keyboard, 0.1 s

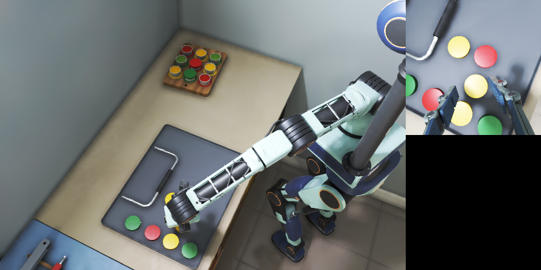R -70 1221 510, -7 95 29, 98 0 22, 62. Base. Camera 2072, 0 82 57, 100 0 0

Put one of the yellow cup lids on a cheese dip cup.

> f6
